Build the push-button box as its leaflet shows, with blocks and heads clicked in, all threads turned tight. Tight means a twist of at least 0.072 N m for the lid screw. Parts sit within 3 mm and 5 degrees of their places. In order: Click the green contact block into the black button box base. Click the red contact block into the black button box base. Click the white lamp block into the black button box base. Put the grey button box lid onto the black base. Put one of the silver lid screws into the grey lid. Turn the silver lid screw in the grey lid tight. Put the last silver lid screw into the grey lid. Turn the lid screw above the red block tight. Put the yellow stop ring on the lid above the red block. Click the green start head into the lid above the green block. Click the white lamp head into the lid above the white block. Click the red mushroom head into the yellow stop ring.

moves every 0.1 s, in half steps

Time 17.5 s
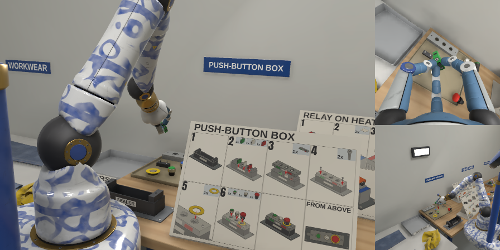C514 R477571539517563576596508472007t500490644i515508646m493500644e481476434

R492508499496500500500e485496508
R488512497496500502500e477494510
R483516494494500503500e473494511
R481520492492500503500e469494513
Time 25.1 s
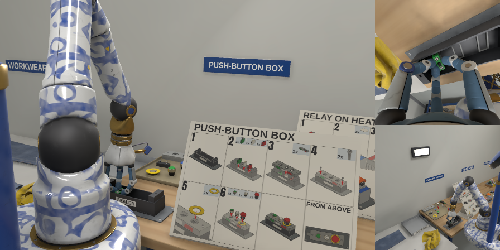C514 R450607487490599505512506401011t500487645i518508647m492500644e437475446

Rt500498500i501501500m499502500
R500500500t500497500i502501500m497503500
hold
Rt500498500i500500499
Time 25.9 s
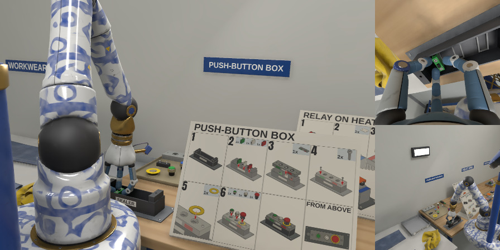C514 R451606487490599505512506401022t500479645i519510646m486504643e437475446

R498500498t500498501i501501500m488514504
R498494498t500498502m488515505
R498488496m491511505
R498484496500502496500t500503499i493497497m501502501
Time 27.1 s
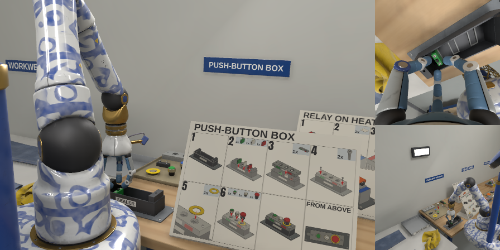C514 R450601487501600500507500400028t500478646i519511647m481511647e429474442

Rt500505500i496497500m505497500
Ri496497500
Rt500505500i495497500m505497500
Rt500505500i495498500m505497500
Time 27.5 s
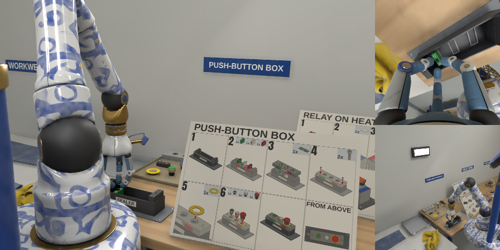C514 R450601487501600500507500400016t500484647i514508647m486508647e429474442

Rt500505500i495498500m505497500
Rt500505500i495497500m505497500
Rt500505500i495497500m505497499
Rt500505500i495497499m505497499
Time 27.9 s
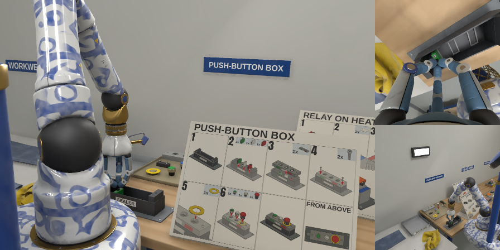C514 R450601487501600500507500400004t500490647i509505647m492505647e429474442

Rt500505500i495497500m505497500
R500500500t500505500i495497500
R500508500t500503499i495497498m504497498
R500518500500498502500t500506497i493496496m507496496
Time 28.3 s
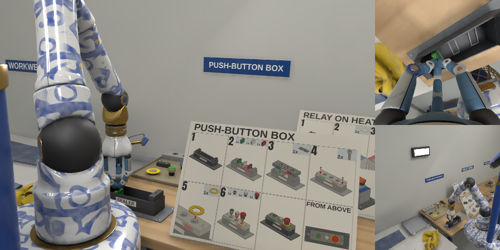C514 R450602487501600500507500400000t500492648i507504648m494504648e429474442

R500520500t500506497i493496496
R500518500m507496496
R500518500t500508497i490494495m510494495
R500522500
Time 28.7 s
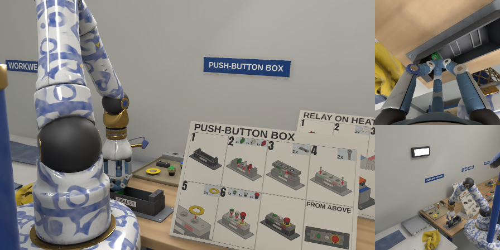C514 R450604487500600501508501400000t500494647i506504648m494504647e430475445

Rt500507497
Ri490494494
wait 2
R500492500t500504497i493495495m507495495
R502458502t500495499i501500498m498500498
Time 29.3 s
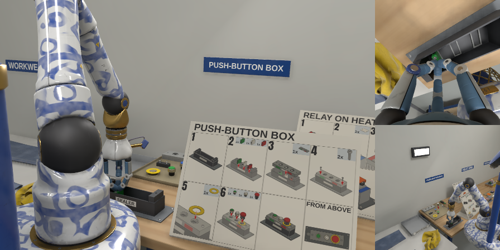C514 R450603487500600501508501400000t500493647i506504647m494504647e430475444

R507422511504498498500t500486500i511506499m489506499
R510402521512496495500t500484500i514508500m486508500
R518418542519490490500
R526446560527486487500
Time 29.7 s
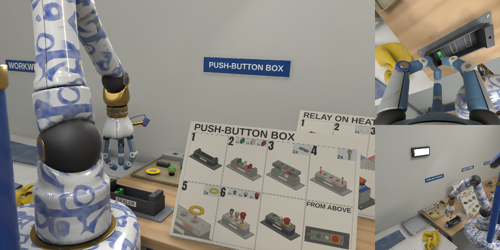C514 R453587492503600508512508401026t500478647i518510647m482510647e432468431

R529466569531484487500
R529474569533484487500
R529478569535484484500
R529480569535484484500
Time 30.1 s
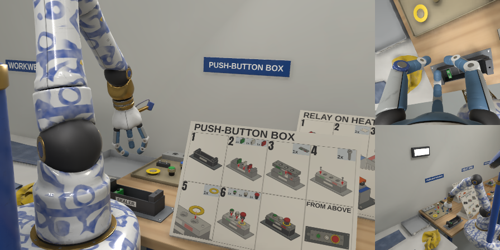C514 R459580508510594531525528407031t500476646i521512647m480512647e434467430

R529480569533484487500
R532480571533484487500
R531480569533484487500
R529482565533484487500
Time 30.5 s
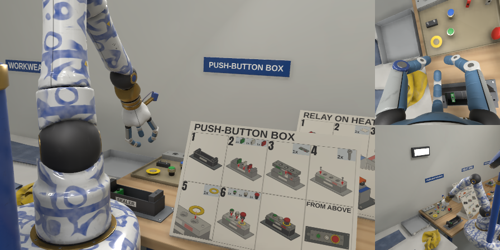C514 R465576523514584553538545419032t500476646i521512647m480512647e440468433

R531480563533484487500
R531478565533484487500
R526478560531486489500
R517482548525488491500
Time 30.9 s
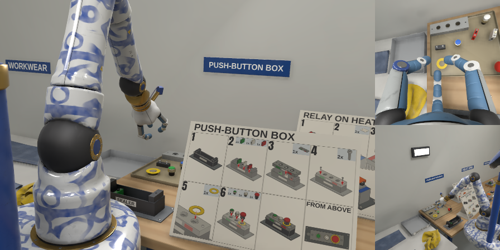C514 R472572536515569571551556435032t500476646i521512647m480512647e455470437

R509490529516492496500
hold
R500498502
hold
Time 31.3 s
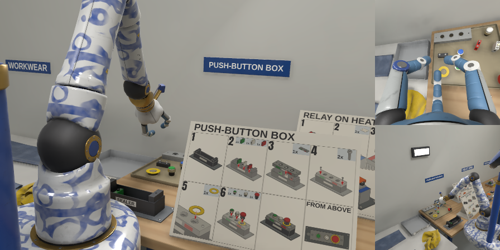C514 R473571540514564576555559440032t500476646i521512647m480512647e459471438

R500500500
B505500494
B514500482
B524500469
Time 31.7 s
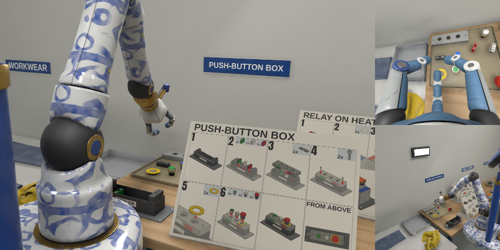C514 R479570542516563576553559439032t500476646i521512647m480512647e461471440

B529500463
B527500466
B519500476
hold
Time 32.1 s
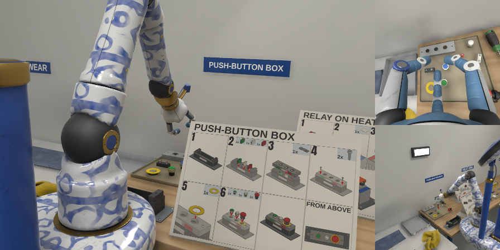C514 R495571549523564574547559434032t500476646i521512647m480512647e469471448

hold
hold
hold
hold
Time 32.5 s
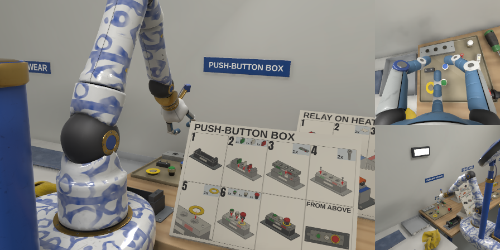C514 R495571548523564574547559435032t500476646i521512647m480512647e469471448

hold
hold
R502500502
R506504509496500501500
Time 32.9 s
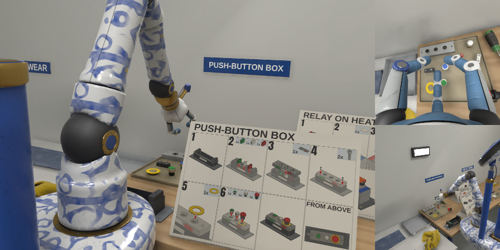C514 R495571548523564574547559434032t500476646i521512647m480512647e470471448

R515510519491498504500
R523518530483496508500
R533522536477496509500
R540526540473496508500
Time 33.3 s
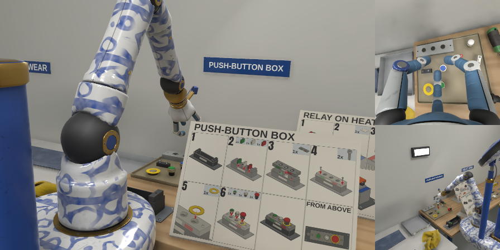C514 R500575555517574565546552428032t500476646i521512647m480512647e472474454

R546526539469494509500
R551526534465492510500
R552524523463490510500
R550520513461490509500
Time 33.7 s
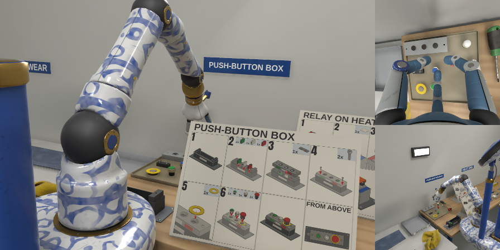C514 R510581561508589545548536420032t500476646i521512647m480512647e477484466

R546512504459490507500e515560558
R538506496460488505500e509562557
R526502488462488504500e507560550
R521498483464490504500e507558541
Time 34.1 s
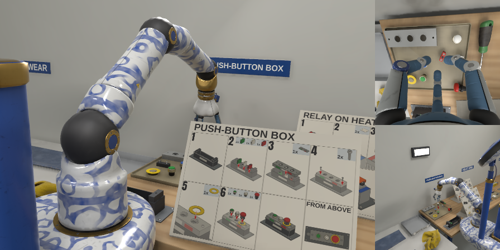C514 R517582559502598518553515417032t500476646i521512647m480512647e480496477

R512494481468492503500e506550536
R506492482474494502500e504540528
R503492485482494500500e502530518
R502496491488496501500e501524512
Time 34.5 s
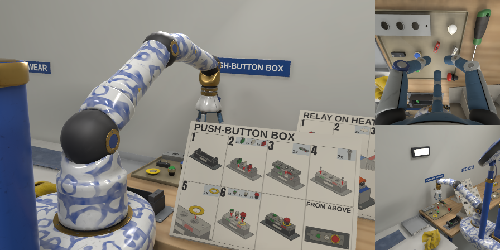C514 R518581555500600502557501418032t500476646i521512647m480512647e481505483

R501498496
hold
hold
R500518500
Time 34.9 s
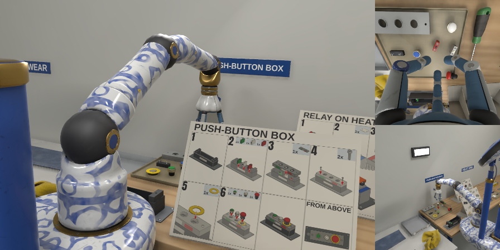C514 R519581555500600500558500418032t500476646i521512647m480512647e481506484

R500538500
R498556500
R498562500
R500558500
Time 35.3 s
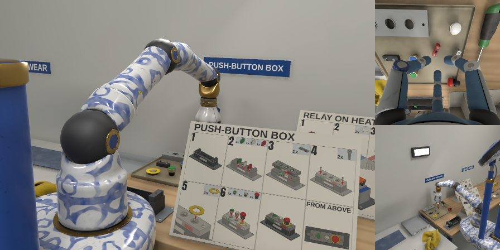C514 R518593555500600500557500418032t500476646i521512647m480512647e481509485

R500544500
R500522498
R500506498
hold
hold
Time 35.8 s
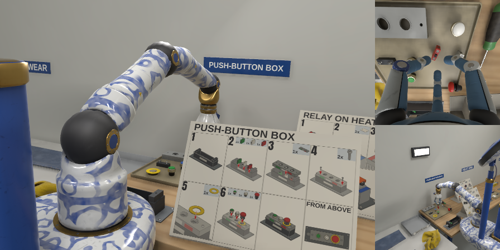C514 R518597555500600500557500418032t500476646i521512647m480512647e482511486

R500520500500490500500
R498542502500482500500
R500552502500486500500
R500546500
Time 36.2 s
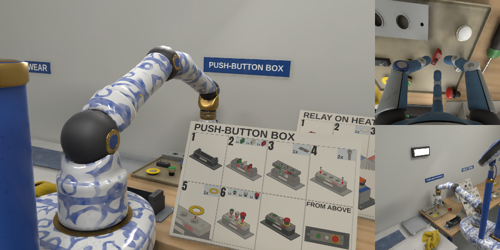C514 R518604555500600500564500423032t500476646i521512647m480512647e483514487

R500526498
R498510500
hold
hold
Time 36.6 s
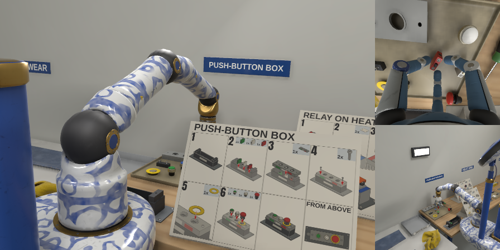C514 R518608555500600500564500423032t500476646i521512647m480512647e483516488

Rt500503500i497498500m503498500
Rt500505500i495497500m505497500
Ri495497500
Rt500505500i495497500m505497500
Rt500505500i495497499m505497499
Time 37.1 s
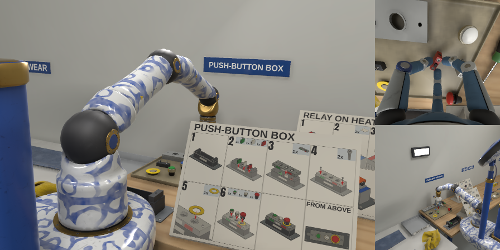C514 R518608555500600500564500423021t500481646i516509647m484509647e483516488

Rt500505500i495497499m505497499
Rt500499500i499499500m505497500
hold
Rt500499499m505496499
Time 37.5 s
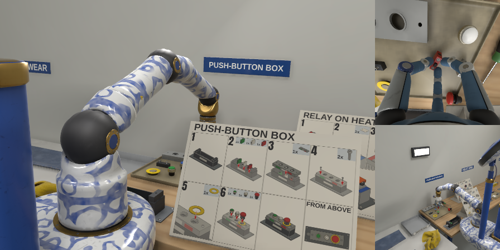C514 R518607555500600500564500423016t500481647i514508647m488507648e483516488

Rt500502499i498499499m502498499
Rt500508497i492495496m507495496
Rt500513495i486492492m513492492
Rt500516492i483490489m517489488
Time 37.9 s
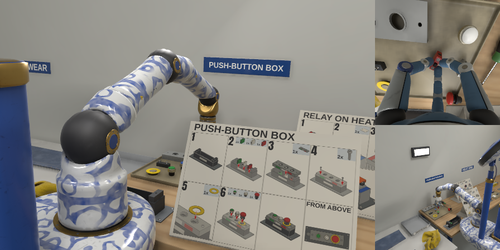C514 R518608555500600500564500423010t500483647i509506645m492506646e483516488

Rt500515493
Ri488491492m513489490
hold
hold
R500472500
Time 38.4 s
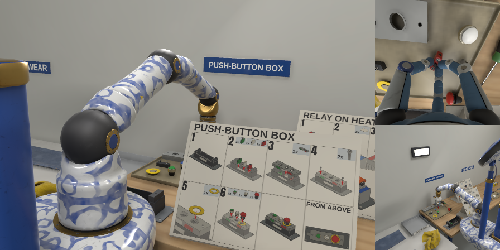C514 R518608555500600500564500423007t500483646i507506644m494506645e483516488

R500442498502500500500
R499416496505498497500
R498406492509498494500
R495420489518496488500t500515493i490490493m512488491
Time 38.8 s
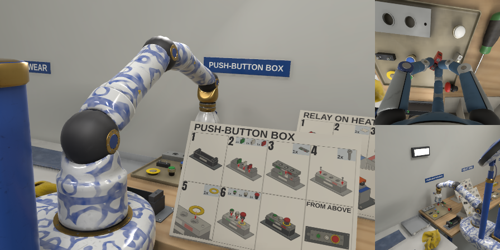C514 R518592554502600504565502424007t500483646i507506644m494506645e480505484

R492440483525492484500
R487460480529492483500
R487470480529492483500
R489476480531492481500
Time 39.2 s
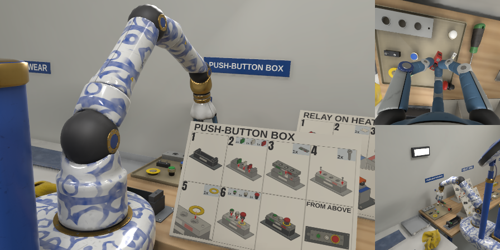C514 R516583551513596524569509429007t500483646i507506644m494506645e473487472

R489476480531492481500
R489476480529492481500
R492476481529492481500
R492478481531492483500
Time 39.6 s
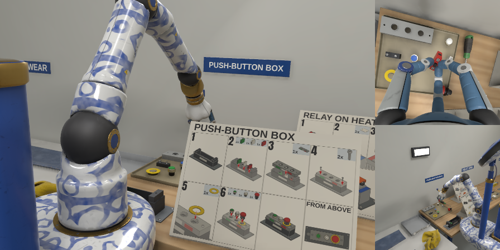C514 R515578548523586545575513435007t500483646i507506644m494506645e469477460

R492478481531492483500
R492476481529492481500
R490478482529492483500
R493480485526494486500
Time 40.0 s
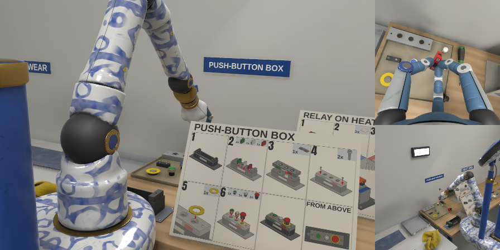C514 R513573544530571564581517443007t500483646i507506644m494506645e470472451

R495486489518496490500i490489493m511487491
R495492495509496494500
R498498498503498497500
hold
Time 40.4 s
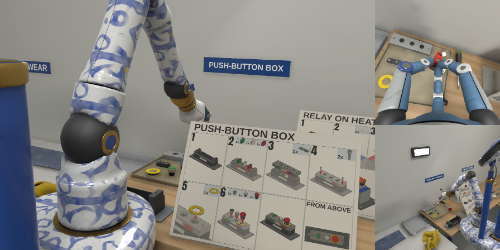C514 R512570543532563571583517447007t500483647i506505645m494506645e471471448

hold
B499500500
B492502500
B479506500
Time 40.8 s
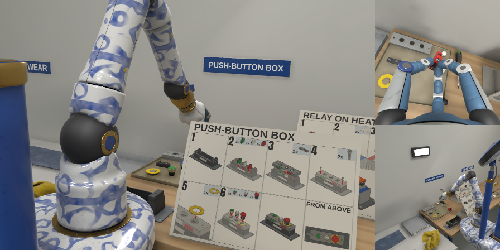C514 R511571542532563570583517447007t500483647i506505645m494506645e470471447

B465510499
B455512499
B449513499
Rt500516492i492489492m510487491 B449514499
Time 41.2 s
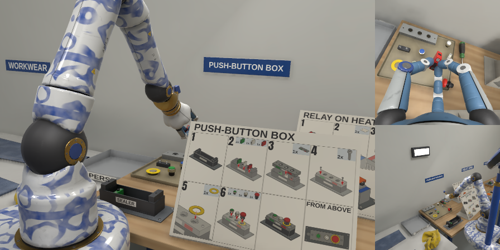C514 R499571526533563570583517446007t500483647i506505645m494505645e459471433

B455513499
R500500502 B465510499
B478505500
hold
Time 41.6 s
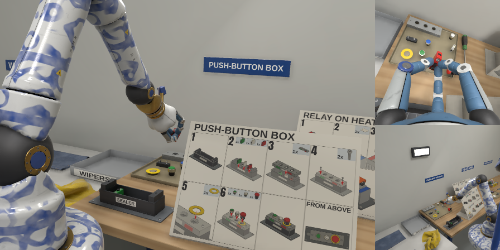C514 R490570515533563570583517446007t500483647i507505644m494505645e449471421

hold
hold
hold
hold
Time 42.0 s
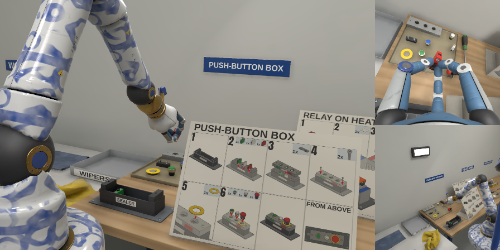C514 R490570516533563570583517446007t500483647i507505644m494505645e449471421

hold
R493504487490498502500i493489494
R485508471481496504500
R480510457473496506500
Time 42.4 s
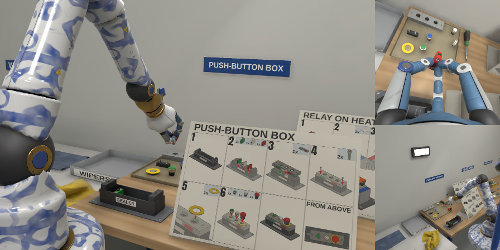C514 R489572511530570565583514446007t500483647i507505644m494505645e448470419

R477516452467496508500
R476516450463494508500
R476516448461494509500
R478516448461494507500
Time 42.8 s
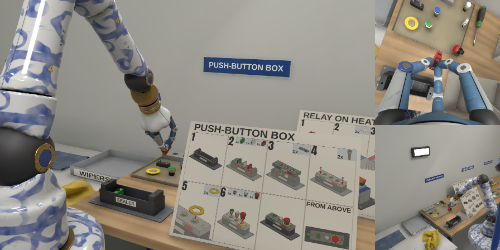C514 R483576500523586546585505447007t500483647i507505644m494505645e442468417

R475518446461494507500
R476518448461494509500
R476518448461494509500
R474520449461494509500m509487492
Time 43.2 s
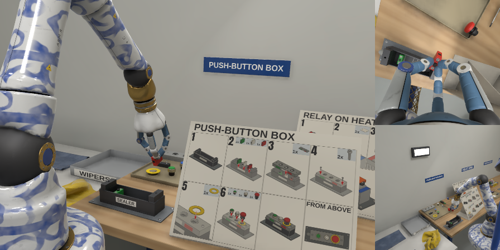C514 R478580489516596522587496451007t500483647i507505644m494505645e439468418

R474520449463496508500
R476526448463496508500
R477536452465494508500
R485548469475496506500
